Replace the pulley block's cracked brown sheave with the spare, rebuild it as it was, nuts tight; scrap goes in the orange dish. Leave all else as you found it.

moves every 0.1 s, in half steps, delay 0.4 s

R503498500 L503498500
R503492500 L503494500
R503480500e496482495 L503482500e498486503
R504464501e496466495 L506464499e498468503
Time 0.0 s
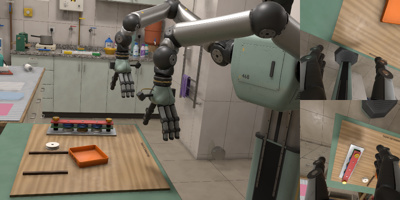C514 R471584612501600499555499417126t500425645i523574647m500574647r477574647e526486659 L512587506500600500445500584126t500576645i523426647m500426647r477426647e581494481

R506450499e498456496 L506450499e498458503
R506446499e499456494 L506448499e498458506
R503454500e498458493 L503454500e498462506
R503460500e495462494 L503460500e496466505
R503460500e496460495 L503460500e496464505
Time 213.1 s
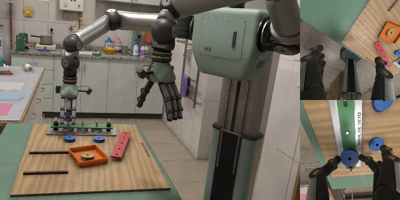C514 R419611588500600500519500402043t500468645i523581644m500529647r477579645e455505645 L509567489500600500430500571126t500576645i523426647m500426647r477426647e579469476

R502504501
R500506500
R500506500e498498486
R503506502
R503506500
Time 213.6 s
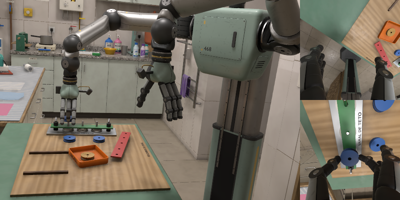C514 R419612588500600500519500402043t500468645i523581644m500529647r477579645e455506645 L509567489500600500430500571126t500576645i523426647m500426647r477426647e579469476

R504508501
R503508500
R503508500
R503508500
R503508500
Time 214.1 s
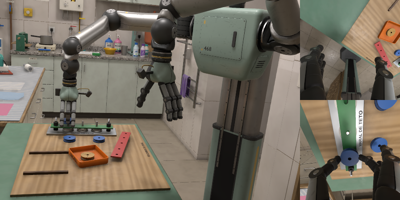C514 R419615588500600500519500402043t500468645i523581644m500529647r477579645e455506644 L509567489500600500430500571126t500576645i523426647m500426647r477426647e579469476

R503508500
R504506501
R503504502
hold
hold
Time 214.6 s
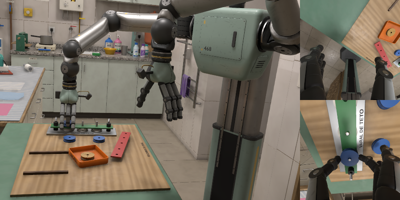C514 R419618588500600500519500402043t500468645i523581644m500529647r477579645e455507643 L509567489500600500430500571126t500576645i523426647m500426647r477426647e579469476

hold
R503498500t500507499i500499500m500489498
Rt500499500i500501500m500499500
Ri500501500m500501500
R503498502
R503496502t500499500i500499500m500501500
hold
R503488500t500495500i500501499m500505500r500502499
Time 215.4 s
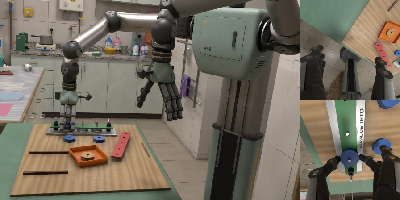C514 R419618588500600500519500402046t500466645i523582644m500530647r477579645e455508642 L509567489500600500430500571126t500576645i523426647m500426647r477426647e578469476

R503480500t500493500i500511493m500508500r500512493
R504472498t500494500i500514492m500507500r500514492
R506470495500502500500t500497500i500513491m500504500r500514492
R512472474500510500500i500512491r500512491
R519480449502522501500i500505495r500508493
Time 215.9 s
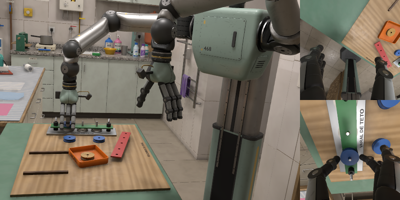C514 R419617588500600500519500402051t500464645i523582644m500533647r477580644e455507643 L509567489500600500430500571126t500576645i523426647m500426647r477426647e579469476

R526492424502532501500i500509492r500504497
R530504412500540500500i500508493r500505496e490508424
R526524419500542500500
R522538439500542500500i500504496
R514544468499536502500i500504497r500503497
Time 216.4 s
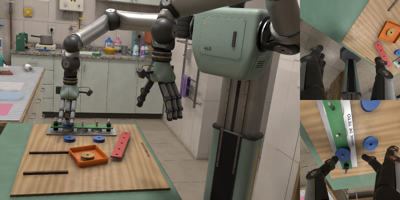C514 R422611581500600500508500400060t500460645i523596635m500538647r477596635e454505641 L509566489500600500430500571126t500576645i523426647m500426647r477426647e579469476

R507536488499528502500
R503520500500516500500r500502498
R503504500i500501499r500504496
Rr500504496
hold
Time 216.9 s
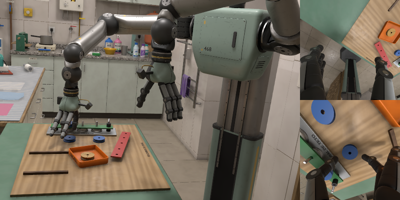C514 R427620564500600501472501404060t500460645i523601631m500538647r477600631e453511625 L509567489500600500430500571126t500576645i523426647m500426647r477426647e579469476

R503500500t500502500m500498500r500503497
R503512500499500502500t500505500m500495500
R506522499r500503497
R504518501t500505500m500495500
R503510500t500505500m500495500
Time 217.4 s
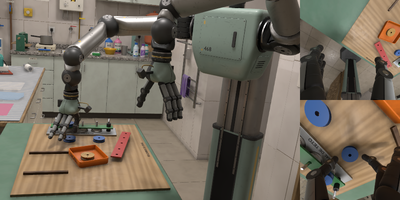C514 R427622564500600501467501405060t500460645i523603629m500538647r477600632e453513624 L509567489500600500430500571126t500576645i523426647m500426647r477426647e579469476

Rt500505500m500494500
R504498501t500505500m500494500
Rt500501500m500498499
Rt500505499i500498502m500490498r500502498
Rt500510498i500494505m500483495r500499501
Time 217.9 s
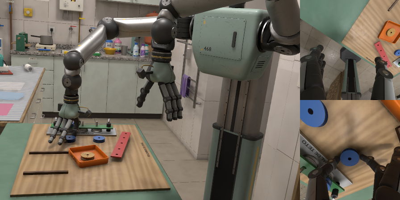C514 R427626564500600500467500406048t500466645i523603629m500532647r477599632e454515623 L509567489500600500430500571126t500576645i523426647m500426647r477426647e579469476

Rt500513497m500479494r500496503
R503494500t500513497i500494505r500494504
R504486501500498500500t500515496i500494505m500480494r500494504
R507462508500488500500i500494505r500493504
R510442520500478500500i500493505r500493504
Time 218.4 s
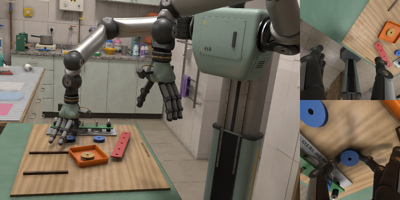C514 R427626564500600500467500405044t500467645i523600632m500529647r477597634e453515623 L509567489500600500430500571126t500576645i523426647m500426647r477426647e579469476

R518436546500468500500t500514497r500493504e498458552
R524444571501460498500r500493504
R527460586501458498500i500497502r500493504
R528478589500458500500i500496502r500493503
R524494574500466500500
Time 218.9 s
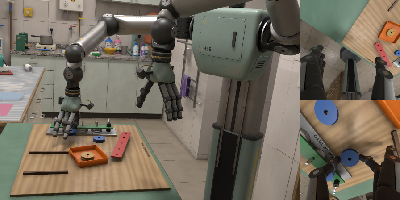C514 R428617567499600500479500402043t500468645i523591639m500529646r477588640e453511628 L509567489500600500430500571126t500576645i523426647m500426647r477426647e579469476

R520502553501474498500
R512504527501484498500i500497502r500499501
R504506508i500496502
hold
hold
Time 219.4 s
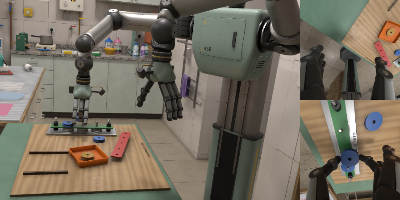C514 R434610588499600499514499401043t500468645i523585642m500529646r477578645e457505650 L509566490500600500430500571126t500576645i523426647m500426647r477426647e579469476

hold
Ri500498501
hold
R504498501
R506500502
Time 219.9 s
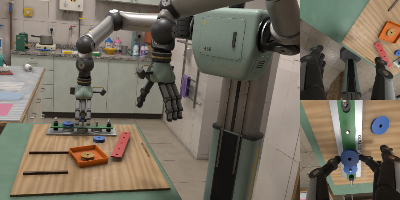C514 R434612591500600500519500402043t500468645i523581644m500529646r477578645e457506653 L509567489500600500430500571126t500576645i523426647m500426647r477426647e579469476

R504502501
R502504501
R502506501
R503506500
R503508500
R503508500
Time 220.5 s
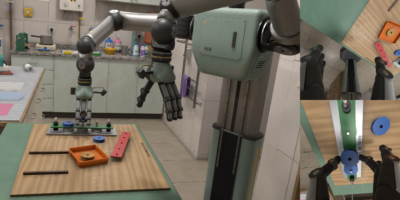C514 R435612591500600500519500402043t500468645i523579645m500529646r477578645e457506653 L509567489500600500430500571126t500576645i523426647m500426647r477426647e579469476

R504508501
R504508501
R502508501
R502508501
R503508500
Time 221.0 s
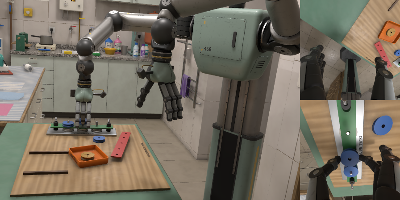C514 R434615591500600500519500402043t500468645i523579645m500529646r477578645e457507653 L509567489500600500430500571126t500576645i523426647m500426647r477426647e579469476

R503508500
R504504501
hold
hold
hold
